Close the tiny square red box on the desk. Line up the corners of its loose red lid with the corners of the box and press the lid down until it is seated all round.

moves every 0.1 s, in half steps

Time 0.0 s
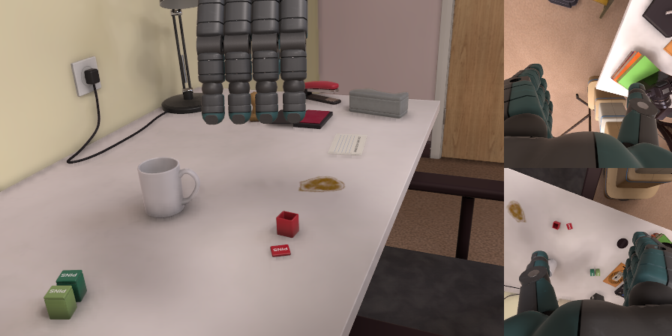C525 R497539405499600499487499401157t500404681i543593684m514593684r486593684l457593684e573504425 L415545248500600500513500599157t500597680i543407683m514407683r486407683l457407683e491506227

R503496497 L503496497
R504498501500504500500t500506500i500494500m500494500r500494500l500494500
R503502505500510500500t500511500i500489500m500489500r500489500l500489500
R505514513500518500500t500511500i500489500m500489500r500489500l500489500
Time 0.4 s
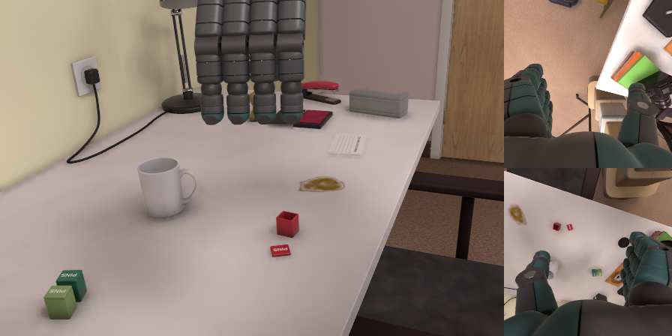C525 R497540406499600499482499402148t500411682i543585684m514585684r486585684l457585684e573504425 L415545248500600500513500599157t500597680i543407683m514407683r486407683l457407683e491506227

R506528523500528500500t500510499i500489500m500489500r500489500l500489500
R506540531502534500500t500509499i500489500m500489500r500489500l500489500
R507548535502536501500t500510499i500489499m500489499r500489499l500489499
R507554535500538502500t500510499i500490499m500490499r500490499l500490499
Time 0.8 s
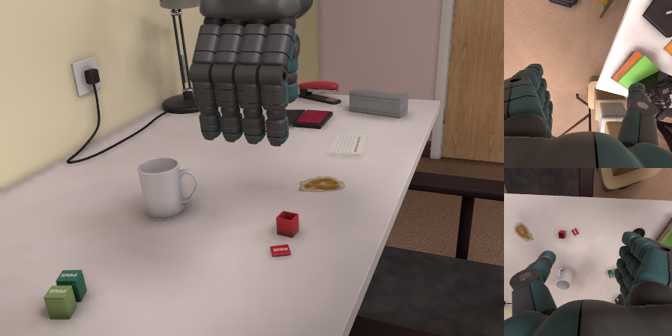C525 R498550413500600499457499410124t500422681i543572684m514572684r486572684l457572684e578506424 L415545248500600500513500599157t500597680i543407683m514407683r486407683l457407683e491506227

R506556533500538500500t500510500i500489500m500489500r500489500l500489500 L503498497
R506558531500536500500t500511500i500488500m500488500r500488500l500488500
R505560530502536501500t500511500i500488500m500488500r500488500l500488500
R504560526502536501500t500511500i500488500m500488500r500488500l500488500
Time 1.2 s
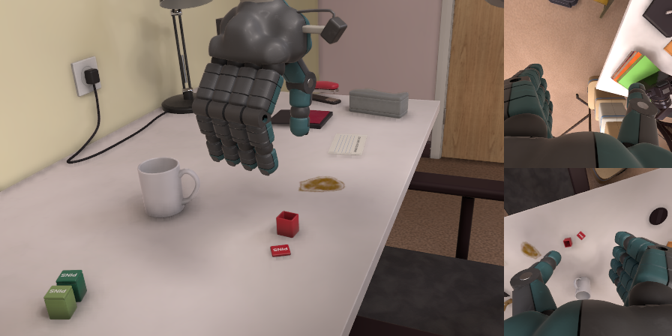C525 R498564421500600499433499425099t500433681i543558683m514558683r486558683l457558683e581511422 L415545248500600500513500599157t500597680i543407683m514407683r486407683l457407683e491506227

R506562523502536501500t500511500i500488500m500488500r500488500l500488500
R505562519502536501500t500511500i500495500m500495500r500495500l500495500
R504564517502538500500t500511500i500495500m500495500r500495500l500495500
R504564516500538500500t500502500i500498500m500498500r500498500l500498500
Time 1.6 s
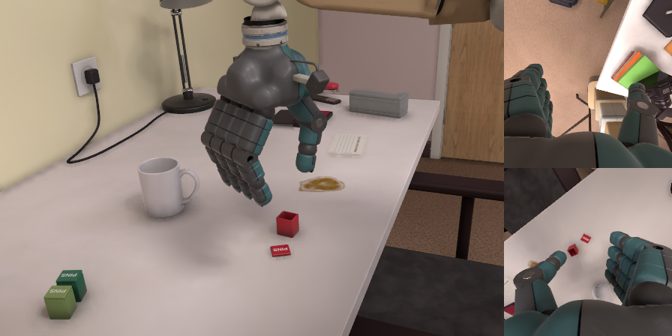C525 R499579425501600499415500448080t500444681i543550684m514550684r486550684l457550684e582518417 L415545248500600500513500599157t500597680i543407683m514407683r486407683l457407683e491506227

R503564512500536502500t500511499i500493499m500493499r500493499l500493499
R504562507502536501500t500504500i500498500m500498500r500498500l500498500
R503558503502536501500t500505500
R502548501502534501500t500508499i500497500m500497500r500497500l500497500
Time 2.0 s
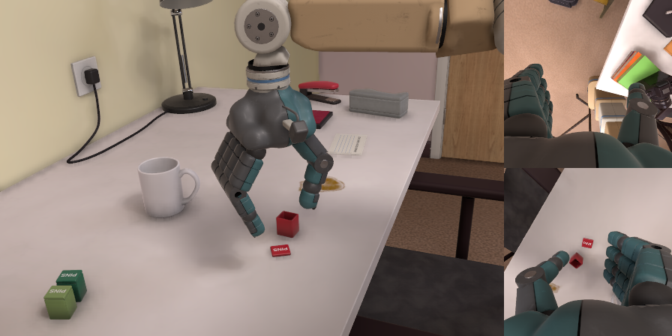C525 R499594427500600500404500473072t500449680i543547683m514547683r486547683l457547683e581524411 L415545248500600500513500599157t500597680i543407683m514407683r486407683l457407683e491506227

R502536500502532501500t500501500i500501500m500501500r500501500l500501500
R502524500500526500500i500501500m500501500r500501500l500501500
R501512498500516500500
R501502498500508502500
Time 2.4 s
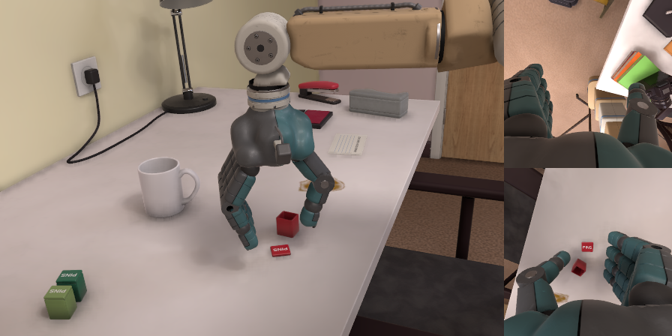C525 R499599427500600499401500490071t500450680i543547683m514547683r486547683l457547683e580527408 L415545248500600500513500599157t500597680i543407683m514407683r486407683l457407683e491506227

hold
R504496499
hold
hold
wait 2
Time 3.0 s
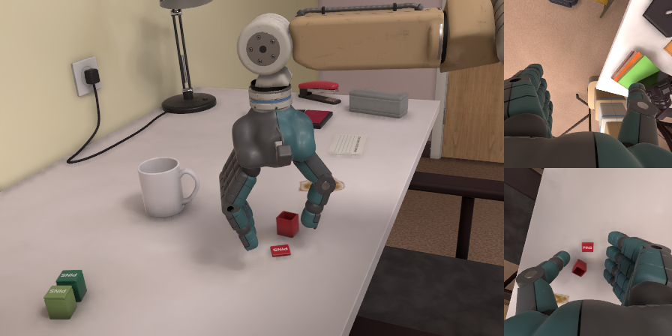C525 R499599428500600499400500490071t500450680i543547683m514547683r486547683l457547683e581527408 L415545248500600500513500599157t500597680i543407683m514407683r486407683l457407683e491506227

R501494498
R503492497
R503492497
hold
hold
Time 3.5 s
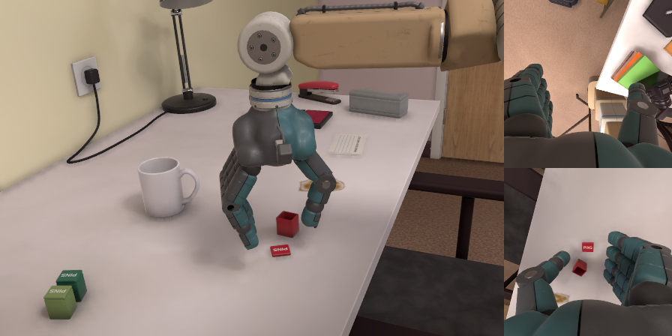C525 R499599427500600500400500490071t500450680i543547683m514547683r486547683l457547683e581527408 L415545248500600500513500599157t500597680i543407683m514407683r486407683l457407683e491506227

R501500498t500502500i500498500m500498500r500498500l500498500
R500506498t500507500i500493500m500493500r500493500l500493500
R499514496502500500500t500512500i500488500m500488500r500488500l500488500
R501520498t500512500i500488500m500488500r500488500l500488500
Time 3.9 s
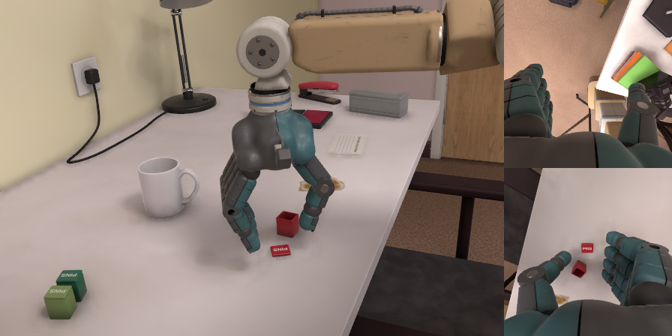C525 R499601427500600500400500490061t500454681i543541684m514541684r486541684l457541684e580528407 L415545248500600500513500599157t500597680i543407683m514407683r486407683l457407683e491506227

R503522497t500512500i500488500m500488500r500488500l500488500
R503522497t500508500i500494500m500494500r500494500l500494500
R501518498t500508498i500497499m500497499r500497499l500497499
R501510498t500502500i500498500m500498500r500498500l500498500
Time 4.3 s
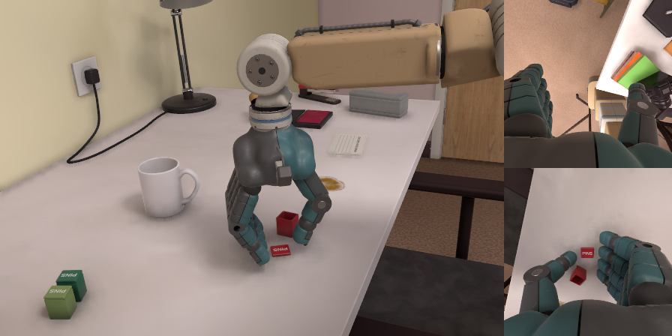C525 R499606427500600500400500490041t500465680i543531683m514531683r486531683l457531683e579530405 L415545248500600500513500599157t500597680i543407683m514407683r486407683l457407683e491506227

R501504498t500502500i500499500m500499500r500499500l500499500
R501502498t500510497i500496499m500496499r500496499l500496499
Rt500502500i500499500m500499500r500499500l500499500
Rt500504499i500499500m500499500r500499500l500499500
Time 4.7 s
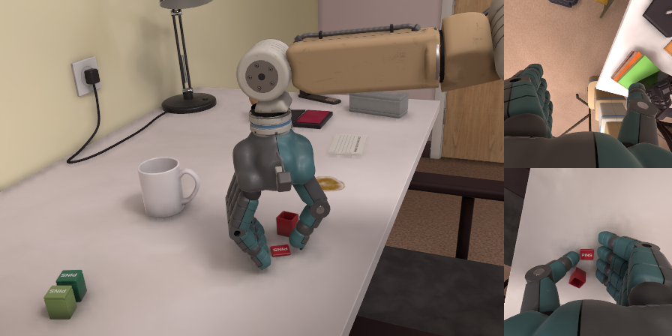C525 R499608427500600500400500490033t500470679i543529683m514529683r486529683l457529683e579531404 L415545248500600500513500599157t500597680i543407683m514407683r486407683l457407683e491506227

Rt500511497i500495499m500495499r500495499l500495499
Rt500499500i500501500m500501500r500501500l500501500
Rt500507499i500497500m500497500r500497500l500497500
Rt500496502i500500501m500500501r500500501l500500501
Rt500500501
R502496500t500500502i500498501m500498501r500498501l500498501
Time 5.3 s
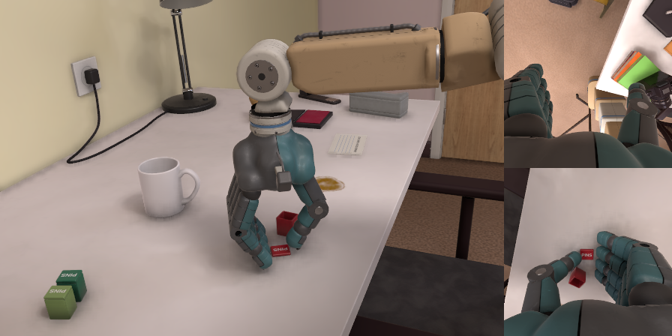C525 R499608427500600500400500490028t500473679i543527683m514527683r486527683l457527683e579530404 L415545248500600500513500599157t500597680i543407683m514407683r486407683l457407683e491506227

R502498501t500502501i500496500m500496500r500496500l500496500
Rt500503501i500495500m500495500r500495500l500495500
Rt500504501i500495500m500495500r500495500l500495500
Rt500504500i500495500m500495500r500495500l500495500
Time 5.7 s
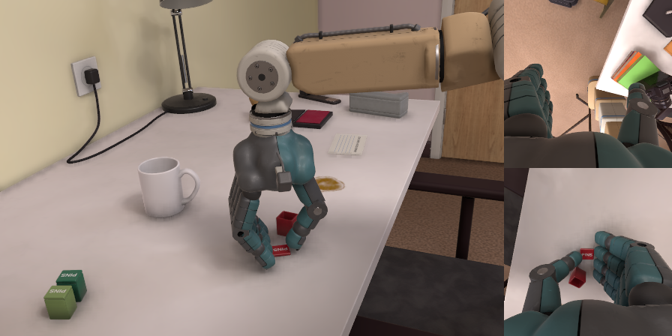C525 R499608427500600500400500490021t500475680i543522683m514522683r486522683l457522683e579530404 L415545248500600500513500599157t500597680i543407683m514407683r486407683l457407683e491506227

Rt500505500i500495500m500495500r500495500l500495500
Rt500505500i500495500m500495500r500495500l500495500
Rt500505500i500495500m500495500r500495500l500495500
Rt500505500i500495500m500495500r500495500l500495500
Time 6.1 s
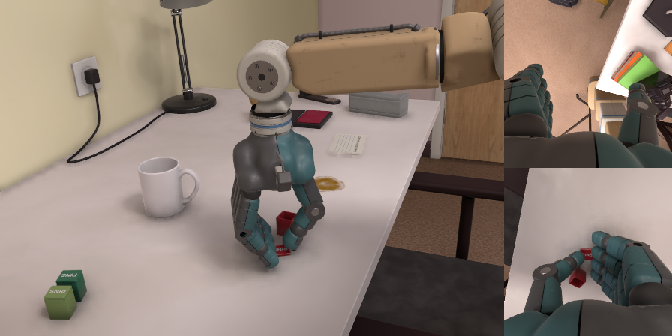C525 R499608427500600500400500490011t500480680i543516684m514516684r486516684l457516684e579530404 L415545248500600500513500599157t500597680i543407683m514407683r486407683l457407683e491506227

Rt500505500i500495500m500495500r500495500l500495500
Rt500505500i500495500m500495500r500495500l500495500
Rt500505500i500495500m500495500r500495500l500495500
Rt500501500i500499500m500499500r500499500l500499500
Rt500506497i500498499m500498499r500498499l500498499
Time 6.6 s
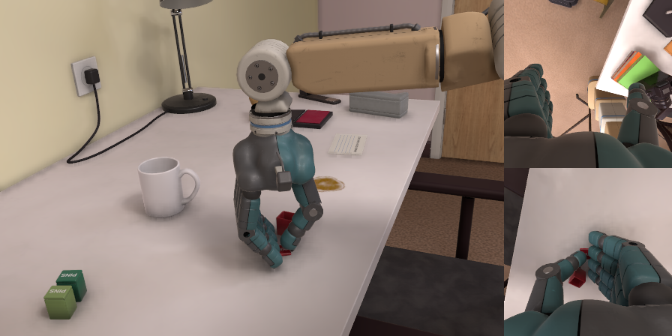C525 R499608427500600500400500490003t500483681i543511684m514511684r486511684l457511684e579530404 L415545248500600500513500599157t500597680i543407683m514407683r486407683l457407683e491506227

Rt500511495i500496498m500496498r500496498l500496498
Rt500514493i500495497m500495497r500495497l500495497
hold
R501492498
R501486498t500513494
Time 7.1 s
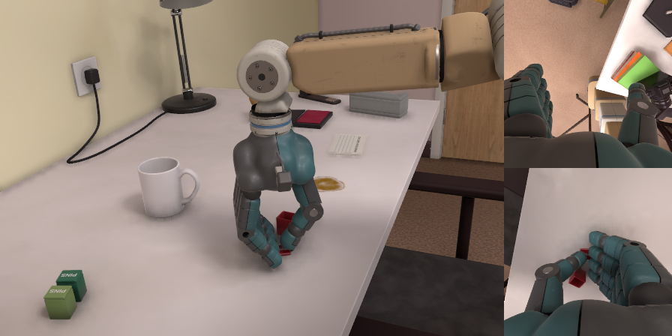C525 R499608427500600500400500490003t500484680i543512683m514512684r486512684l457512683e579530404 L415545248500600500513500599157t500597680i543407683m514407683r486407683l457407683e491506227

R504476499
R504466499500502500500
R502458500500506500500
R502452501500510500500
